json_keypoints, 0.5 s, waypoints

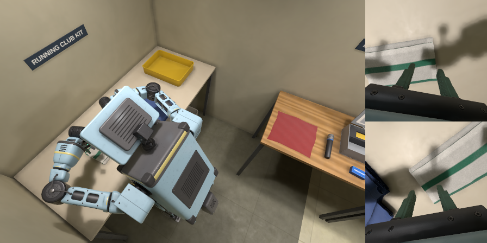R 533 -107 134, -1 0 -100, 35 94 0, 49. L 527 119 137, 0 0 -100, 34 94 0, 50. Base. Camera -214 267 1204, 28 -48 -83, -86 -50 0
{"right": {"points": [534.2, -106.9, 254.1, 520.8, -139.1, 134.2, 544.8, -74.6, 134.0]}, "left": {"points": [526.3, 118.9, 257.3, 538.6, 152.5, 137.4, 514.5, 86.5, 137.1]}, "base": [0.0, 0.0, 0.000]}

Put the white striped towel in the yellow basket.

{"right": {"points": [557.7, -108.6, 262.1, 554.8, -142.7, 142.2, 559.4, -75.0, 142.0]}, "left": {"points": [549.1, 120.5, 265.3, 551.0, 154.4, 145.4, 546.8, 87.3, 145.2]}, "base": [0.7, 0.0, 0.000]}
